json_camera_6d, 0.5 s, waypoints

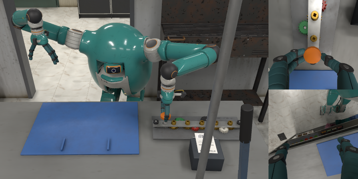R -481 -160 1463, 0 83 56, 97 14 -21, 126, tips 0 -75 146, 12 74 147, -12 74 147. L 145 119 1277, 0 83 56, -2 56 -83, 38, tips 0 27 145, 12 -29 146, -12 -28 146. Base. Camera 902, 0 -83 -56
{"right": {"position": [-0.481, -0.160, 1.463], "rotation": [0.249, -0.542, 0.803, 0.968, 0.140, -0.206], "gripper": 0.126, "thumb": [0.000, -0.075, 0.146], "index": [0.012, 0.074, 0.147], "middle": [-0.012, 0.074, 0.147]}, "left": {"position": [0.145, 0.119, 1.277], "rotation": [1.000, 0.011, -0.022, -0.024, 0.560, -0.828], "gripper": 0.038, "thumb": [0.000, 0.027, 0.145], "index": [0.012, -0.029, 0.146], "middle": [-0.012, -0.028, 0.146]}, "base": [0.000, 0.000, 0.000]}

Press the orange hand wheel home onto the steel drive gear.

{"right": {"position": [-0.481, -0.160, 1.463], "rotation": [0.249, -0.543, 0.802, 0.968, 0.141, -0.206], "gripper": 0.126, "thumb": [0.000, -0.075, 0.146], "index": [0.012, 0.074, 0.147], "middle": [-0.012, 0.074, 0.147]}, "left": {"position": [0.145, 0.121, 1.278], "rotation": [1.000, 0.013, -0.020, -0.024, 0.558, -0.830], "gripper": 0.024, "thumb": [0.000, 0.009, 0.139], "index": [0.012, -0.013, 0.142], "middle": [-0.012, -0.014, 0.142]}, "base": [0.000, 0.000, 0.000]}
